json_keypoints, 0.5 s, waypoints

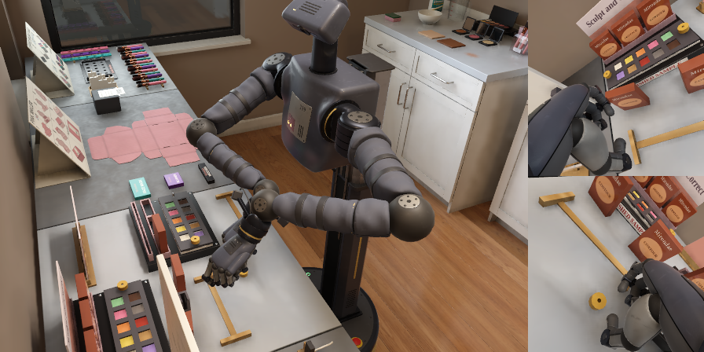R 374 167 37, -1 0 -100, 97 24 -1, 21, tips 16 22 106, 17 72 107, 6 44 74, -10 40 66, -21 39 59. L 471 330 161, -1 0 -100, -99 -17 1, 22, tips 17 -21 107, 17 -72 108, 6 -43 74, -10 -40 66, -21 -39 60. Base. Camera 726 1104 1019, -34 -75 -56, -91 41 1
{"right": {"points": [375.0, 167.0, 157.0, 354.4, 161.7, 37.1, 394.0, 171.6, 36.8], "thumb": [16.4, 21.8, 106.5], "index": [16.8, 71.7, 107.4], "middle": [6.2, 43.6, 74.2], "ring": [-9.6, 40.0, 65.8], "little": [-21.5, 39.0, 59.5]}, "left": {"points": [472.3, 330.5, 280.8, 450.4, 326.8, 161.1, 491.3, 334.0, 160.6], "thumb": [16.8, -21.3, 106.8], "index": [16.9, -72.4, 107.7], "middle": [6.2, -43.3, 74.1], "ring": [-9.8, -40.0, 65.9], "little": [-21.2, -39.0, 59.7]}, "base": [0.0, 0.0, 0.000]}

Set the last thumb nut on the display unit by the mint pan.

{"right": {"points": [372.1, 181.4, 143.5, 352.0, 176.6, 23.6, 391.7, 187.0, 23.5], "thumb": [16.4, 21.3, 106.6], "index": [16.0, 71.8, 107.5], "middle": [6.2, 43.6, 73.8], "ring": [-9.6, 40.2, 65.7], "little": [-21.3, 39.0, 59.6]}, "left": {"points": [472.3, 330.7, 280.6, 450.4, 327.1, 160.8, 491.3, 334.2, 160.3], "thumb": [16.8, -21.4, 106.7], "index": [16.8, -72.5, 107.8], "middle": [6.2, -43.3, 74.0], "ring": [-9.9, -40.0, 66.1], "little": [-21.6, -39.6, 59.4]}}
